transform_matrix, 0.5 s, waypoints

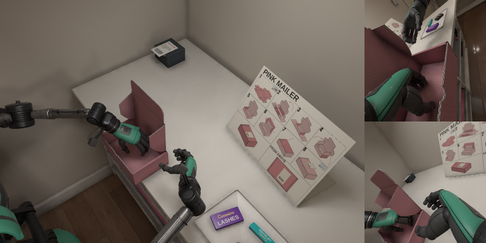R 622 -177 921, -21 90 -37, 98 20 -8, 57, tips 15 10 124, 21 82 126, 4 83 125, -13 83 122, -27 85 109. L 574 -3 821, 10 0 -100, -63 77 -6, 47, tips 18 -16 125, 21 -78 125, 4 -78 125, -12 -79 122, -28 -81 110. Base. Camera 288 -713 1820, 39 54 -75, 79 -61 -2
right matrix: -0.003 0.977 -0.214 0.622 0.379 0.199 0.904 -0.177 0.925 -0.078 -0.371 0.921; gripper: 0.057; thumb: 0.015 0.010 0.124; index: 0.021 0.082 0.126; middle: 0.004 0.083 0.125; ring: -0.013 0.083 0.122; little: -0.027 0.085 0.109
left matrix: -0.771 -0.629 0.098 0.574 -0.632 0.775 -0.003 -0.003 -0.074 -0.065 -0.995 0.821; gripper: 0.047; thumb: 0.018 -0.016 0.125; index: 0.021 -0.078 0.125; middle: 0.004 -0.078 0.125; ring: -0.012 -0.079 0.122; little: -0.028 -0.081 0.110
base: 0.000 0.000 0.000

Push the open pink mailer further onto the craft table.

right matrix: -0.002 0.976 -0.216 0.616 0.379 0.201 0.903 -0.184 0.925 -0.080 -0.371 0.923; thumb: 0.016 0.010 0.124; index: 0.021 0.083 0.126
left matrix: -0.516 -0.836 0.185 0.594 -0.855 0.515 -0.056 -0.006 -0.049 -0.187 -0.981 0.823; gripper: 0.039; thumb: 0.015 -0.019 0.124; index: 0.021 -0.075 0.125; middle: 0.004 -0.074 0.126; ring: -0.012 -0.075 0.122; little: -0.028 -0.076 0.110
